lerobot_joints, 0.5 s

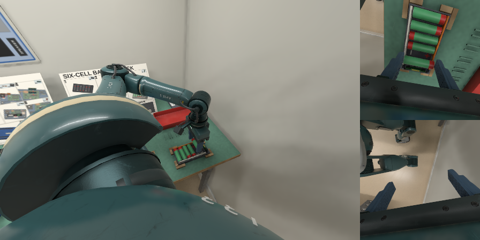R joints -8 147 34 143 -31 48 -46, 242 -137 233, -2 18 -98, 99 17 1, 110. L joints 78 75 -90 132 -100 83 -138, 323 284 65, 0 0 -100, 26 97 0, 64. Torso joints 355. Base. Head 53 42. Camera 79 67 490, 44 59 -67, 80 -60 0
{"right_j1.pos": -8.1, "right_j2.pos": 146.9, "right_j3.pos": 33.6, "right_j4.pos": 143.3, "right_j5.pos": -30.9, "right_j6.pos": 48.3, "right_j7.pos": -45.8, "right_grip.pos": 100, "left_j1.pos": 78.2, "left_j2.pos": 75.5, "left_j3.pos": -90.1, "left_j4.pos": 132.4, "left_j5.pos": -100.2, "left_j6.pos": 83.3, "left_j7.pos": -137.7, "left_grip.pos": 58, "t1.pos": 355.5, "forward.pos": 0.0, "left.pos": 0.0, "turn_left.pos": 0.0, "pan.pos": 53.1, "tilt.pos": 42.3}

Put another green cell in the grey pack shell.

{"right_j1.pos": -8.1, "right_j2.pos": 146.9, "right_j3.pos": 33.6, "right_j4.pos": 143.3, "right_j5.pos": -30.9, "right_j6.pos": 48.3, "right_j7.pos": -45.8, "right_grip.pos": 100, "left_j1.pos": 77.5, "left_j2.pos": 74.8, "left_j3.pos": -90.6, "left_j4.pos": 132.1, "left_j5.pos": -101.5, "left_j6.pos": 83.3, "left_j7.pos": -136.5, "left_grip.pos": 48, "t1.pos": 355.5, "forward.pos": -0.2, "left.pos": -0.1, "turn_left.pos": 0.0, "pan.pos": 52.9, "tilt.pos": 42.3}
